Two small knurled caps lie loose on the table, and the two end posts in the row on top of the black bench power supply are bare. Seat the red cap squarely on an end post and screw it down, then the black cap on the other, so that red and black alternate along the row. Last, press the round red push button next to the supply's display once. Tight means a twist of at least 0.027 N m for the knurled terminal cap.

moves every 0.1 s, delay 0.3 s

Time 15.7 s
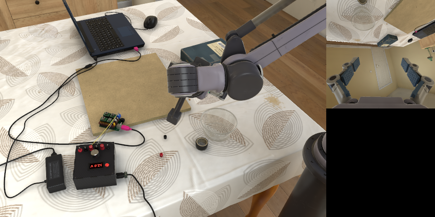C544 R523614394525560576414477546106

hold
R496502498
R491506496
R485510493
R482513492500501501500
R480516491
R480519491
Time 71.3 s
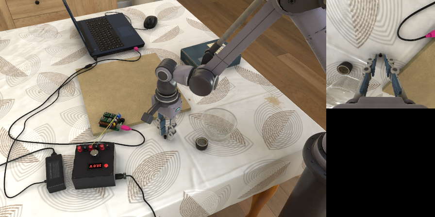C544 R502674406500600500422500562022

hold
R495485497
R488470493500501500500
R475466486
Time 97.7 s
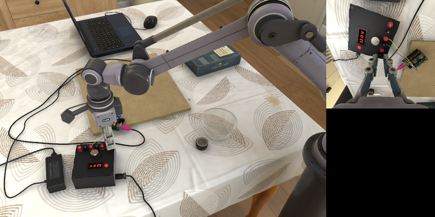C544 R462660384500600500454500589015

R502500497500553500500
R501500496500557500500
R500500496500558500500
R500500496500558500500
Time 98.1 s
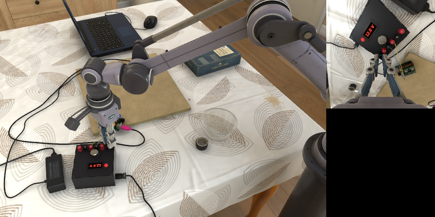C544 R462660385500600500431500572009

R499500496500558500500
R499500497500557500505
R499500499500528500500
R501500501499483500500
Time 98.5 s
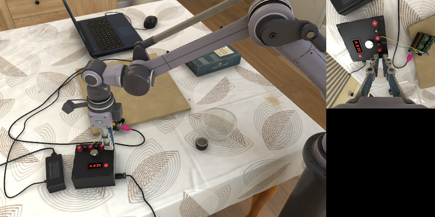C544 R462660383500600500518500598009

R501500503499452500500
R501500504500443500500
R500500504500443500500
R500500504500442500500
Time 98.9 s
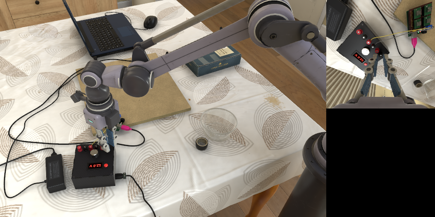C544 R462660382500600500557500582014

R499500503500442500500
R498500503500442501500
R498500502500457500494
R500500500500499500500
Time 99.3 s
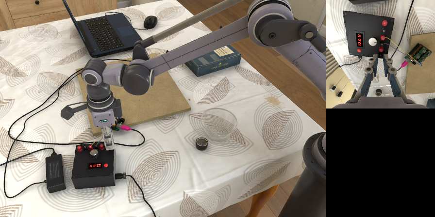C544 R462660384500600500479500598014

R502500498500538500500
R502500497500555500500
R501500496500558500500
R501500496500558500497
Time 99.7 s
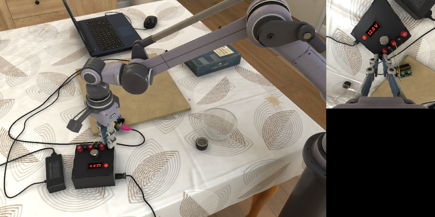C544 R462660385500600500427500568009

R500500496500557500500
R499500497500557499500
R498500497500555500505
R499500499500520500500
